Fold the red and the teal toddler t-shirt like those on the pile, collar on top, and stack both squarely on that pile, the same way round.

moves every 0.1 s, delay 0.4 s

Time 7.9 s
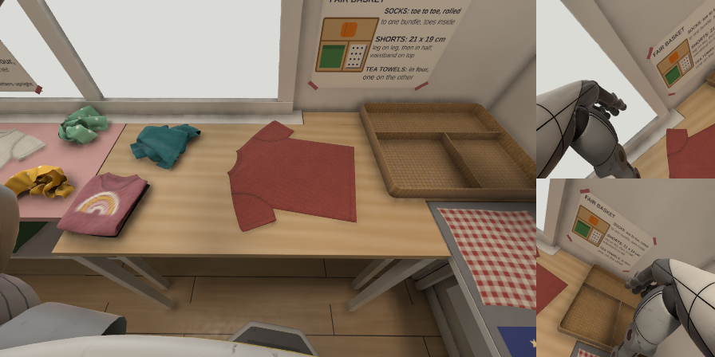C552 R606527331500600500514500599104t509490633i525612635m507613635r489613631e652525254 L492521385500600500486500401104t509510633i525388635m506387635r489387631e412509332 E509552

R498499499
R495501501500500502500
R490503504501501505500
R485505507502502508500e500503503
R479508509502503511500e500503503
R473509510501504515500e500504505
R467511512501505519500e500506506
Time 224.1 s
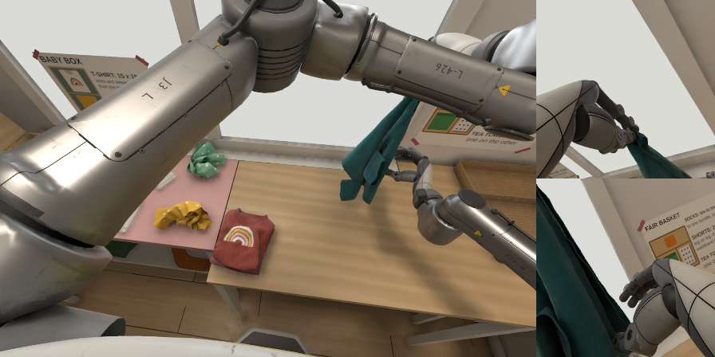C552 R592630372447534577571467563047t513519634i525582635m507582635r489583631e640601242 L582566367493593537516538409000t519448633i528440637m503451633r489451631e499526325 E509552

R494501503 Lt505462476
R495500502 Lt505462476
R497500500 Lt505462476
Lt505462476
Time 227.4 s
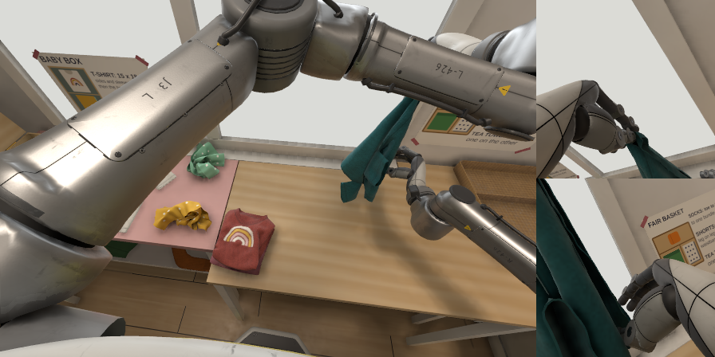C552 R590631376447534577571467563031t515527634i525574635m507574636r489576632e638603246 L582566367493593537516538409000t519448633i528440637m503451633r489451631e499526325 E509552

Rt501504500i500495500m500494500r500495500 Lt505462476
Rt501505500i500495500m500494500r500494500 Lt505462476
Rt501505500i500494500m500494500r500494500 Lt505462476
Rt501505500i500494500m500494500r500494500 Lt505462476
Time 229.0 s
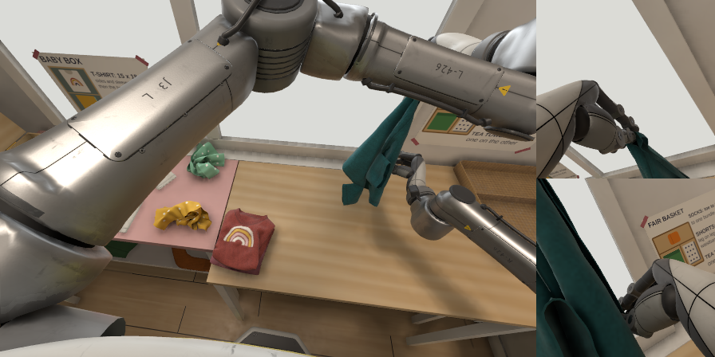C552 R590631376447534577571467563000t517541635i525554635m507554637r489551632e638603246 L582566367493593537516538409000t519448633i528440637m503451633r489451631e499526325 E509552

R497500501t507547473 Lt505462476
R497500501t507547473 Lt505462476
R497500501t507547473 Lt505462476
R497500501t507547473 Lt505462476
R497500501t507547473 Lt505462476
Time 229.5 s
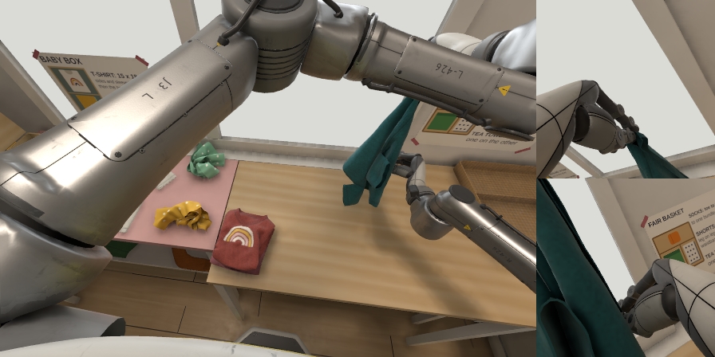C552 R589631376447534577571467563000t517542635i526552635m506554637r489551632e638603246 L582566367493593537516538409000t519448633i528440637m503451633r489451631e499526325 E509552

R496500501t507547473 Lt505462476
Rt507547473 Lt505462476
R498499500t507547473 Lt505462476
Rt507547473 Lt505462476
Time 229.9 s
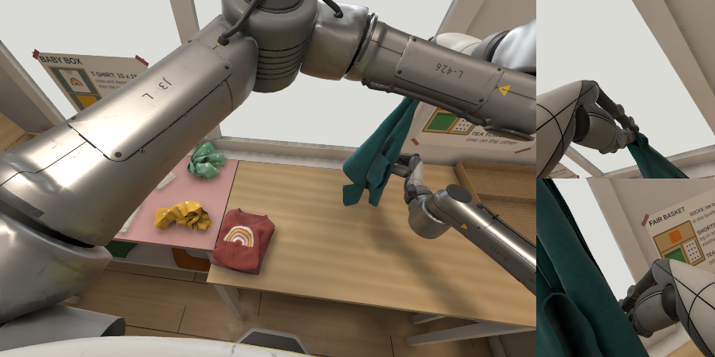C552 R589632377447534577571467563000t517542635i526552635m506554637r489551632e637604247 L582566367493593537516538409000t519448633i528440637m503451633r489451631e499526325 E509552

Rt507547473 Lt505462476
Rt507547473 Lt505462476
Rt507547473 Lt505462476
Rt507547473 Lt505462476
Rt507547473 Lt505462476
Rt507547473 Lt505462476
Rt507547473 Lt505462476
Rt507547473 Lt505462476
Rt507547473 Lt505462476
Rt507547473 Lt505462476
Rt507547473 Lt505462476
Rt507547473 Lt505462476
Rt507547473 Lt505462476
Rt507547473 Lt505462476
Rt507547473 Lt505462476
Rt507547473 Lt505462476
Rt507547473 Lt505462476
Rt507547473 Lt505462476
Rt507547473 Lt505462476
Rt507547473 Lt505462476
Rt507547473 Lt505462476
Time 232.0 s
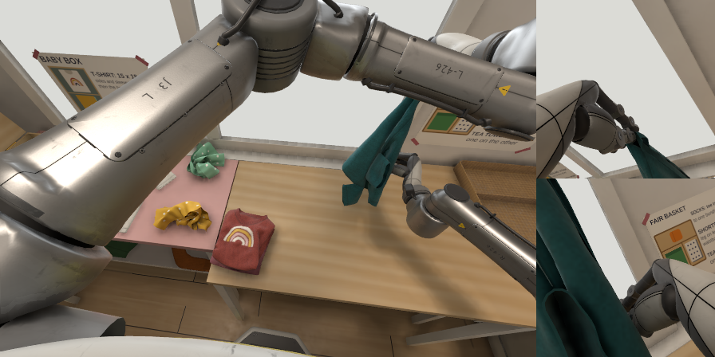C552 R588632378447534577571467563000t517542635i526553635m506554637r489551632e636604247 L582566367493593537516538409000t519448633i528440637m503451633r489451631e499526325 E509552

Rt507547473 Lt505462476
Rt507547473 Lt505462476
Rt507547473 Lt505462476
Rt507547473 Lt505462476
Rt507547473 Lt505462476
Rt507547473 Lt505462476
Rt507547473 Lt505462476
Rt507547473 Lt505462476
Rt507547473 Lt505462476
R501498498500498499500t507547473 L498499498500501500500t505462476
R504497497501496498500t507547473 L497499498500502500500t505462476e499496500
R508496496502493497500t507547473 L496499499500503499500t505462476e496491501
R512495495502490496500t507547473 L496499498500504499500t505462476e494490502
R514493494503488495500t507547473 L495499498500505500500t505462476e492495504
R514492493503486494500t507547473 L495500498500506500500t505462476e492498505
R515492493503486494500t507547473 L494500499500506500500t505462476
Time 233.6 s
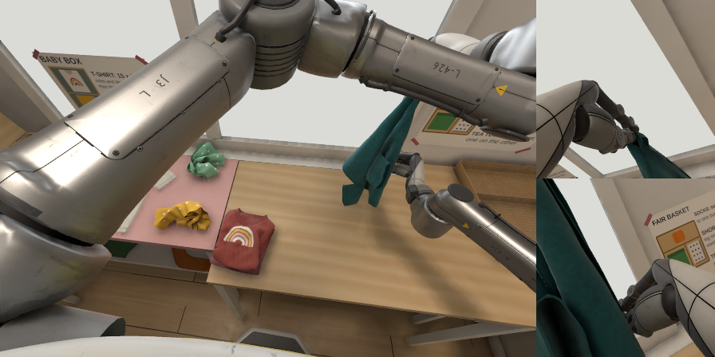C552 R589632377444535575567465566000t517542635i526553635m506554637r489551632e637603247 L581567367494593537514538408000t519448633i528440637m503451633r489451631e498525326 E509552

R515491494503486494500t507547473 L494499499500506500500t505462476
R514491493503486494500t507547473 L493500499500506500500t505462476
R514490493503487494500t507546473 L494501499499506500500t505462476
R514490493503487494500t507546473e494509502 L494500499499505500500t505462476
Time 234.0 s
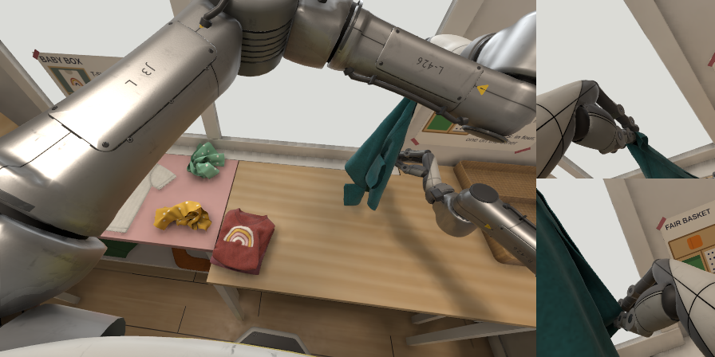C552 R596629375434537565550458575000t517542635i526553635m506554637r489551632e641600243 L580567367497593538507538408000t519448633i528440637m503451633r489451631e494522328 E509552

R513489494503487494500t507546473e496504507 L494500498500505500500t505462476
R512488493504488492500t507546473e499499508 L495500498500506500500t505462476
R511487492504490489500t507546473e503493507 L494500499500507500500t505462476
R511486492504491488500t507546473 L494500499500507499500t505462476
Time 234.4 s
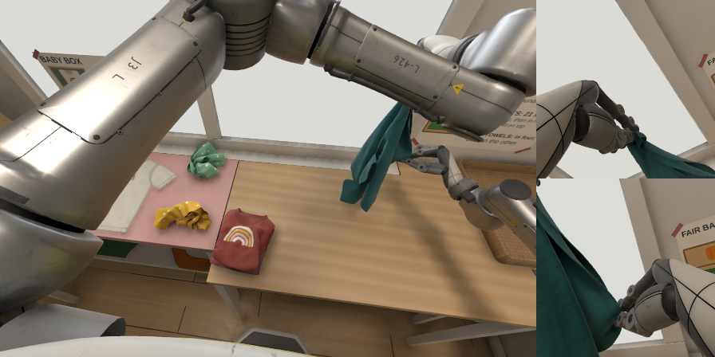C552 R602626371425541552530451582000t517543635i526553635m506554636r489551632e639602239 L578567367500593537498537407000t519448633i528440637m503451633r489451631e489522331 E509552

R511485492504491488500t507546473 L493501499500506499500t505462476
R510485492504491488500t507546473 L494502498500506500500t505462476
R511484492504491488500t507546473 L494501499501507500500t505462476e489508506
R510484491503491488500t507546473 L494500499501507500500t505462476e487510507
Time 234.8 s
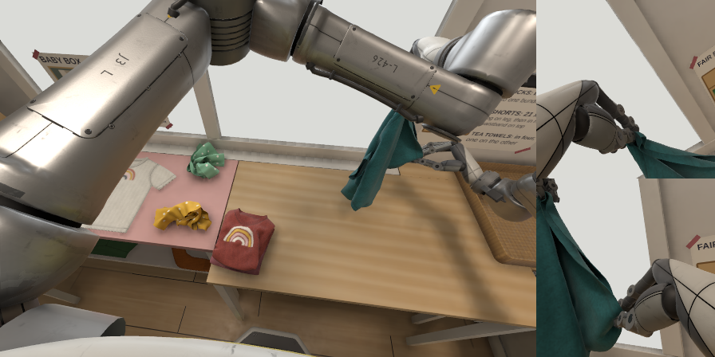C552 R608622368423549542508444582000t517543635i526553635m506554636r489551632e640602241 L577568367504593537489538408000t519448633i528440637m503451633r489451631e483521333 E509552

R509484491503491488500t507546473 L493501499500506500500t505462476e487506506
R509482491504491488500t507546473 L494502498500506499500t505462476e488504505
R509481491504491488500t507546473 L494501498500507499500t505462476e490503504
R508481491503491488500t507545473 L494501499500507500500t505462476
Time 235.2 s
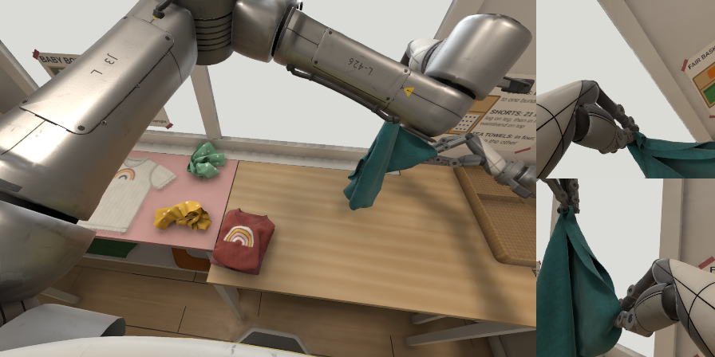C552 R613616365428560535487439578000t517543635i526553635m506554636r489551632e643596242 L575569366508592538480539410000t519448633i528440637m503451633r489451631e478522336 E509552

R507481491503491488500t506545473 L493501499500506500500t505462476
R506481491503493489500t506545473 L494501499500506500500t505462476
R506481491503495489500t506545473 L494502498500507500500t505462476
R505480491501501490500t506545473 L494501498501507499500t505462476
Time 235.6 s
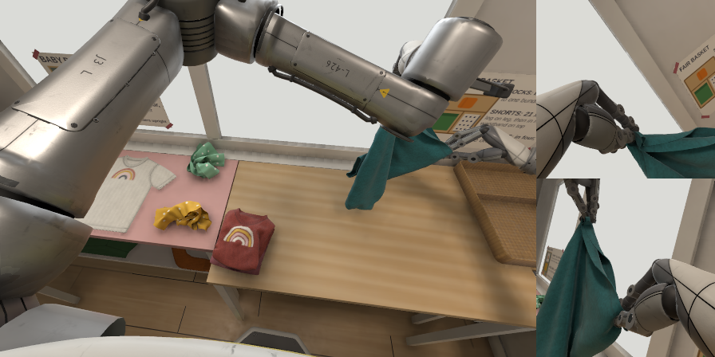C552 R618609361436571530466439571000t517544635i526553636m506553636r489551632e646589243 L573570366512592537471539412000t519448633i528440637m503451633r489451631e472524338 E509552

R504478491500508492500t506545473e512471481 L494501498501507499500t505462476
R503477490499513493500t506545474e512466476 L493501499501507499500t505462476
R503475490499514493500t506545474e510462475 L494501498500507499500t505462476
R503475490499513493500t506545474e509454477 L494501498500507499500t505462476
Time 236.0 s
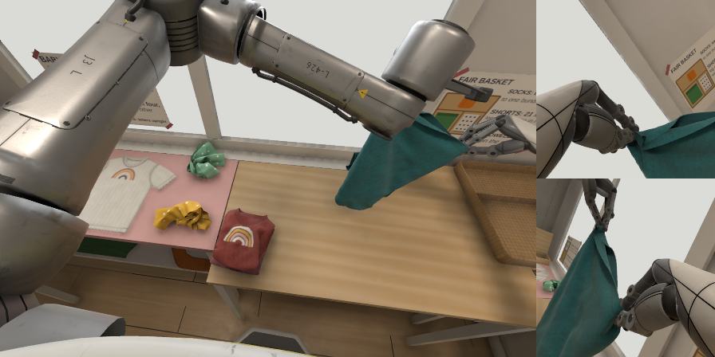C552 R622602357446580528450443565000t517544635i526554636m506553636r489551632e649582243 L571571366515592536463539416000t519448633i528440637m503451633r489451631e466525339 E509552

R502475491499513493500t506544474e506449482 L494502499501507499500t505462476
R502474492499514493500t506544474e502440485 L494502500501507499500t505462476
R502472492499514493500t506544474 L494501499501507500500t505462476
R501473492499513494500t506544474 L493502498500507500500t505462476
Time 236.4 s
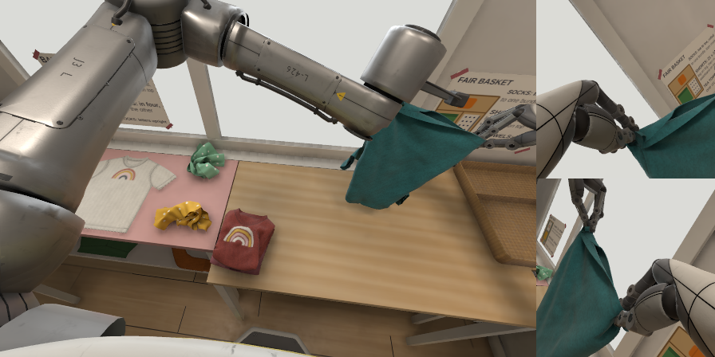C552 R625593354462585535457450575000t517544635i526554636m506553636r489551632e655566233 L570572366520592535455540421000t519448633i528440637m503451633r489451631e460527341 E509552

R500472492500512494500t506544474 L494499499500507499500t505462476
R499479492500510495500t506544474 L496502499500505499500t505462476e492503502
R498485494500507497500t506544474 L497501499501503499500t505462476i489533484e496501501
R499494497t506544474 L499500499501502500500t505463476
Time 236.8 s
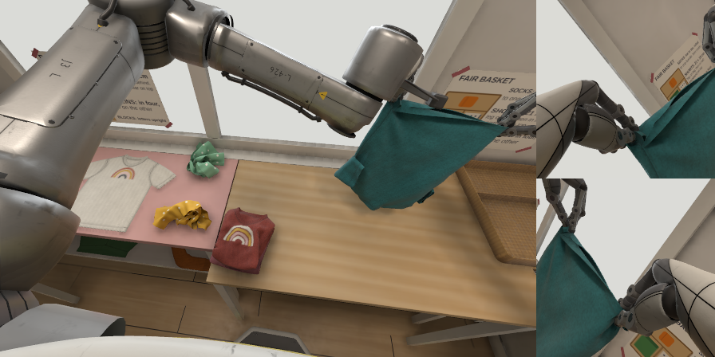C552 R627581351479589539468455584000t518545635i526554636m506553636r489551632e656537225 L568572366524591534446541426000t519448633i528440637m503451633r489451631e454528342 E509552

R499498498t506544474 L499500499t505463476
Rt506544474 Lt505463476
Rt506544474 Lt505462476
Rt506544474 Lt505463476
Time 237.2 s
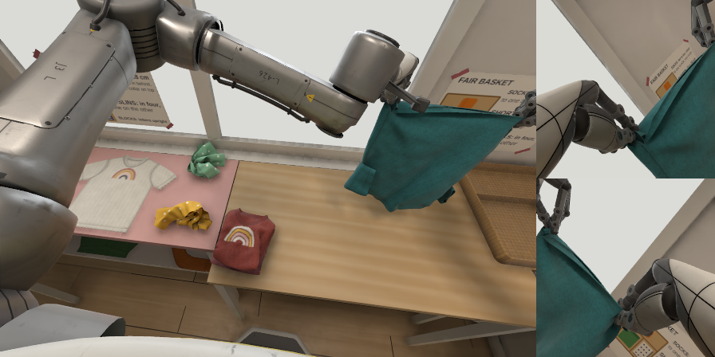C552 R629574350490591541477458588000t518545635i527554636m506553636r489551632e652520222 L567574366527590533442543430000t519448633i528440637m503451633r489451631e451529343 E509552

Rt506544474 Lt505463476
Rt506544474 Lt505463476
Rt506544474 L499499498t505463476
Rt506544474 Lt505463476
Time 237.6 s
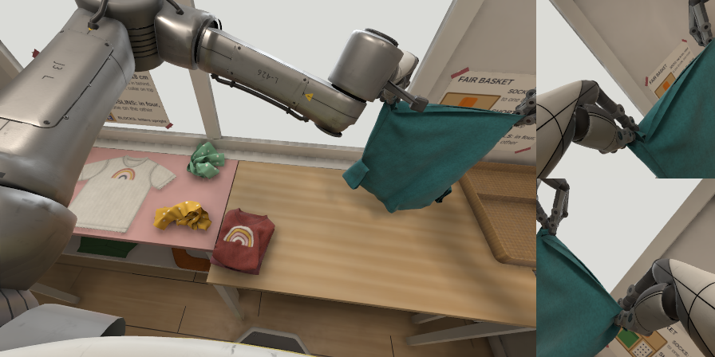C552 R628573350489591541477458588000t518545635i527554636m506553636r489551632e652520221 L567574366527591533442542431000t519448633i529439637m503451633r489451631e450529343 E509552

Rt506544474 Lt505463476
Rt506544474 Lt505463476
Rt506544474 L497498499t505463476
Rt506544474 Lt505463476
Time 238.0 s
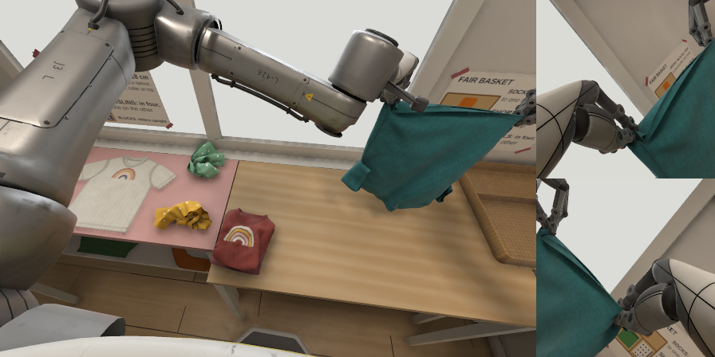C552 R628574350489591541477458588000t518545635i527554636m506553636r489551632e652520222 L567574366527591533442542431000t519448633i529440637m503451633r489451631e450529343 E509552

Rt506544474 Lt505463476
Rt506544474 Lt505463476
Rt506544474 Lt505463476
Rt506544474 Lt505463476
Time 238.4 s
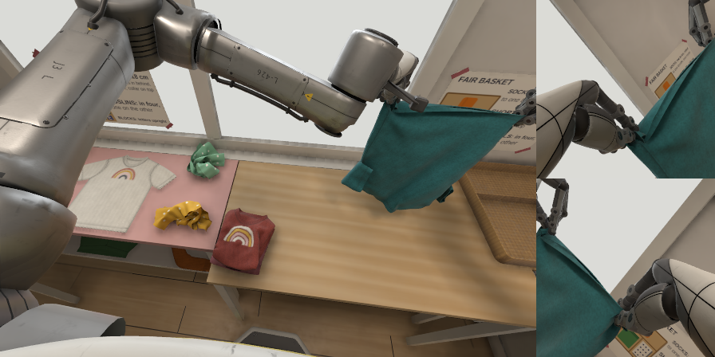C552 R628573350489591541477458588000t518545635i527554636m506553636r489551632e652520222 L567574366527591533442542431000t519448633i529439638m503451633r489451631e450529343 E509552

Rt506544474 Lt505463476
Rt506544474 Lt505463476
Rt506544474 Lt505463476
Rt506544474 Lt505463476
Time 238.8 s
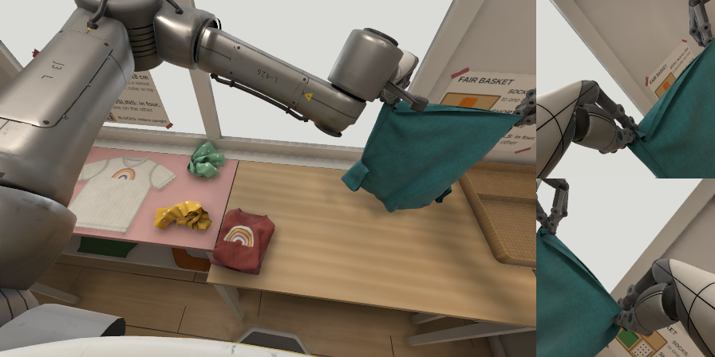C552 R628573350489591541477458588000t518545635i527554636m506553636r489551632e652520222 L567574366527591533442542431000t519448633i529439638m503451633r489451631e450529343 E509552

Rt506544474 Lt505463476
Rt506544474 Lt505463476
Rt506544474 Lt505463476
Rt506544474 Lt505463476
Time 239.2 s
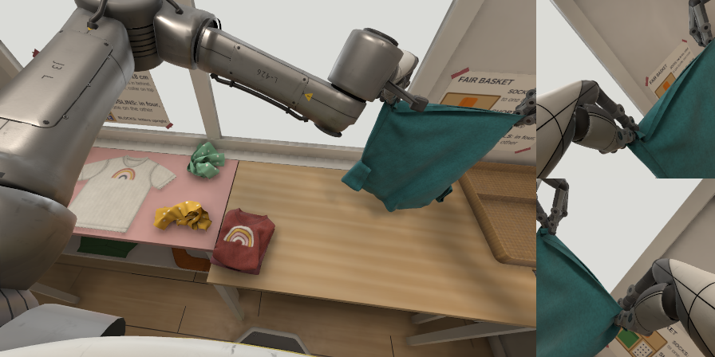C552 R628573350489591541477458588000t518545635i527554636m506553636r489551632e652520222 L567574366527591533442542431000t519448633i529439638m503451633r489451631e450529343 E509552

Rt506544474 Lt505463476
Rt506544474 Lt505463476
Rt506544474 Lt505463476
Rt506544474 Lt505463476
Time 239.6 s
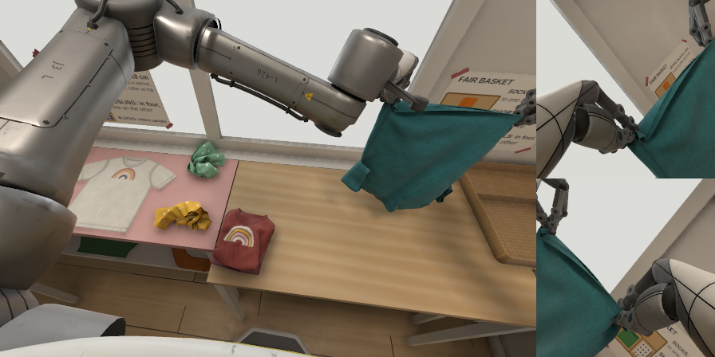C552 R628573350489591541477458588000t518545635i527554636m506553636r489551632e652520222 L567574366527591533442542431000t519447633i529439638m503452633r489451631e450529343 E509552

Rt506544474 Lt505463476
Rt506544474 Lt505463476
Rt506544474 Lt505463476
Rt506544474 Lt505463476
Rt506544474 Lt505463477
Rt506544474 Lt505463477
Rt506544474 Lt505463477
Rt506544474 Lt505463477
Rt506544474 Lt505463477
Rt506544474 Lt505463477
Rt506544474 Lt505464477
Rt506544474 Lt505464477
Rt506544474 Lt505464477
Rt506544474 Lt505464477
Rt506544474 Lt505464477
Rt506544474 Lt505464477
Rt506544474 Lt505464477
Rt506544474 Lt505464477
Rt506544474 Lt505464477
Rt506544474 Lt505464477
Rt506544474 Lt505464477
Rt506544474 Lt505464477
Rt506544474 Lt505464477
Rt506544474 Lt505464477
Rt506544474 Lt505464477
Rt506544474 Lt505464477
Rt506544474 Lt505464477
Rt506544474 Lt505464477
Rt506544474 Lt505464477
Rt506544474 Lt505464477
Rt506544474 Lt505464477
Rt506544474 Lt505464477
Rt506544474 Lt505464477
Rt506544474 Lt505464477
Rt506544474 Lt505464477
Rt506544474 Lt505464477
Rt506544474 Lt505464477
Rt506544474 Lt505464477
Rt506544474 Lt505464477
Rt506544474 Lt505464477
Rt506544474 Lt505464477
Rt506544474 Lt505464477
Rt506544474 L498499499t505464477
R497499497t506544474 Lt505464477
R497499498t506544474e504513501 L497499500t505464476 B499499500
R496499499t506544474e505515501 L497499501t505464476 B498498500
R497499498t506544474 L497499501t505464477 B498497500
R496498499t506544474 L496499501t505464477 B498497500
R495499500t506544474 L495499502t505464477 B497497500
R494499502t506544474 L494499503t505464477 B497496500
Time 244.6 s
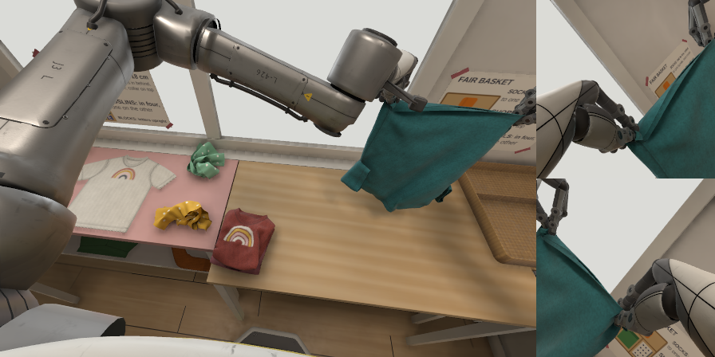C552 R628574350489591541477458588000t518545635i527554636m506553636r489551632e653521221 L567574366527591533442542431000t519447633i529439638m503452632r489451631e449529343 E509552

R494498502t506544474 L493498504t505464477 B497495500
R494499502t506544474 L494499504t505464477 B496495499
R494499503t506544474 L494499504t505464477 B495494499
R493499503t506544474 L493499504t505464477 B495494500
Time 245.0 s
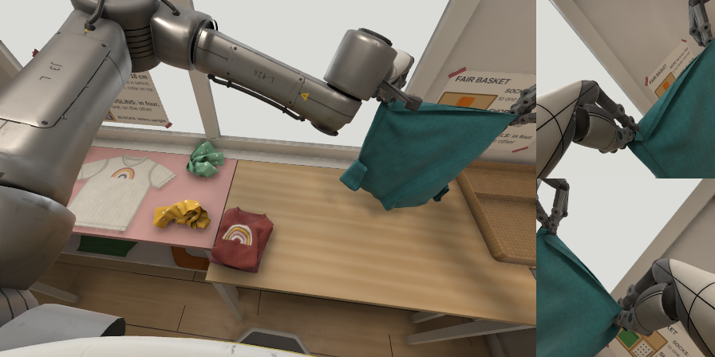C552 R627574351489591541477458588000t518545635i527554636m506553636r489551632e653526222 L565574367527591533441542431000t519447633i529439638m503452632r489451631e448529343 E509552

R493499504t506544474 L493499505t505464477 B495493500
R492498506t506544474 L492499506t505464477 B494493500
R492498506t506544474 L491499506t505464477 B493493500
R491499506t506544474 L491499506t505464477 B493492500
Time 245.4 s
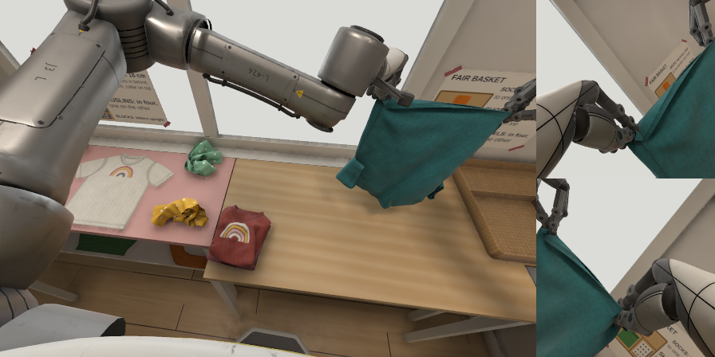C552 R625574353489591541477458588000t518545635i527554636m506553636r489551632e655531224 L563574369527591533442542431000t519447633i529439638m503452632r489451631e446529343 E509552

R490498506t506544474 L491498506t505464477 B493491499
R491498507t506544474 L491498508t505464477 B493491499
R492499507t506544474 L491499508t505464477 B493491500
R490499508t506544474 L490499508t505464477 B492490500
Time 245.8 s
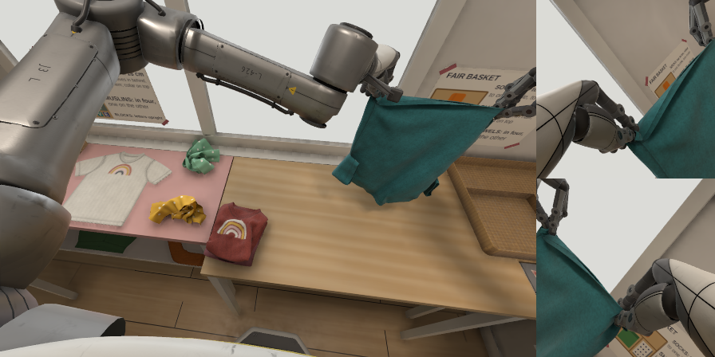C552 R622574356489591541477458588000t518545635i527554636m506553636r489551632e656538228 L560574372527591533442542431000t519447633i529439638m503452632r489451631e442530343 E509552

R489499509t506544474 L488499509t505464477e493498499 B492490500
R489498508t506544474 L488499509t505464477 B491489500
R488498509t506544474 L489498509t505464477 B491489499
R489498509t506544474 L489499509t505464477 B491489499
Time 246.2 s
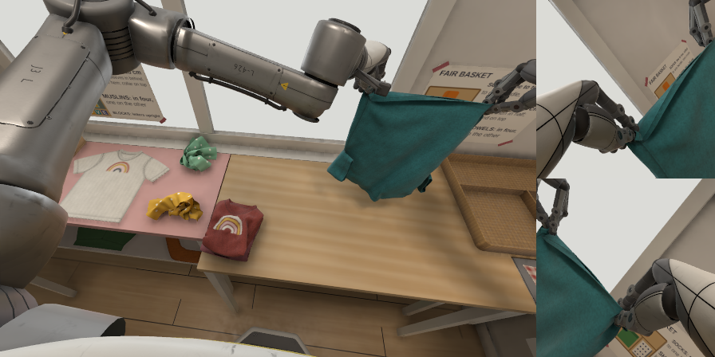C552 R618574360489591541477458588000t518545635i527554636m506553636r489551632e656544233 L557574376527591533441542431000t519447633i529439638m503452632r489451631e439530343 E509552

R489499509t506544474 L488499510t505464477 B491489499
R488499510t506544474 L487499511t505464477 B490488500
R488499511t506544474 L487499510t505464477 B490488500
R488499510t506544474 L487499510t505464477 B490487500
